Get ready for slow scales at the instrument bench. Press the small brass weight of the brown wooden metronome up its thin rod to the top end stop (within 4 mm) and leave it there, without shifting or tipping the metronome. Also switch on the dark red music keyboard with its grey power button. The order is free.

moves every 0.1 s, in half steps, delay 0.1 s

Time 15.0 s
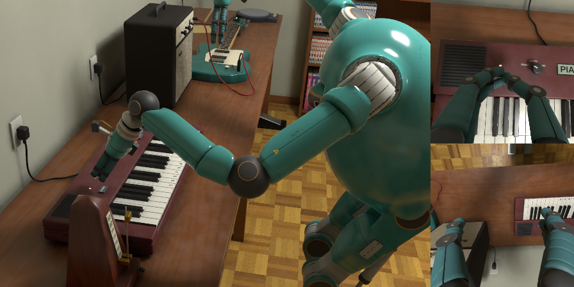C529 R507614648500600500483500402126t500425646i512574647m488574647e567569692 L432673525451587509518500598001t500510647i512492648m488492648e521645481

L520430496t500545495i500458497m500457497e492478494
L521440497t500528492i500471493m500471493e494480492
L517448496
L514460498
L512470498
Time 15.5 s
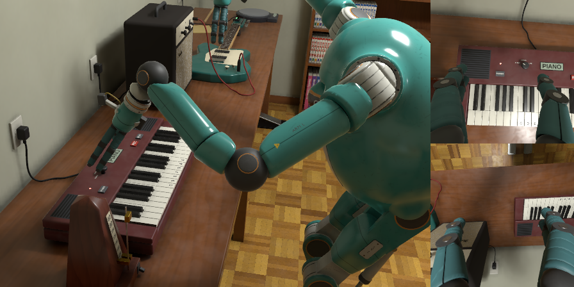C529 R507614648500600500483500402126t500425646i512574647m488574647e567569692 L437656524451586509518500598126t500574646i512429648m488430648e519639478

Lt500501500
L502496499t500499500
hold
Lt500499500
hold
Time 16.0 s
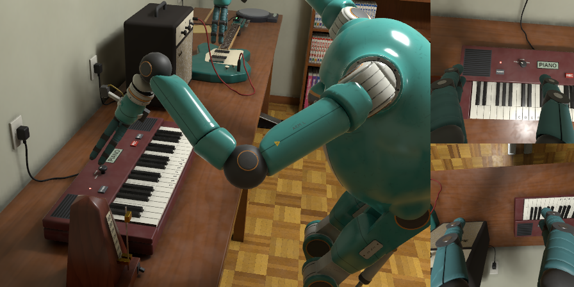C529 R507614648500600500483500402126t500425646i512574647m488574647e567569692 L439652523451587509518500598126t500575645i512426647m488427647e518637478

hold
hold
hold
hold
hold
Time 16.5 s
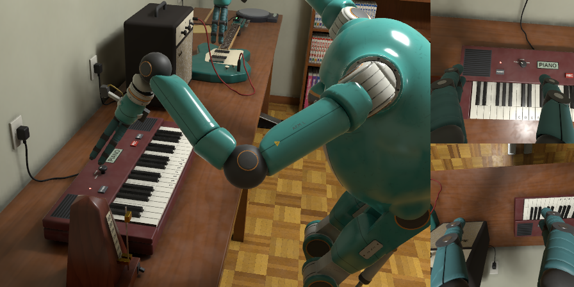C529 R507614648500600500483500402126t500425646i512574647m488574647e567569692 L439652523451587509518500598126t500575645i512426647m488427647e518637478

done
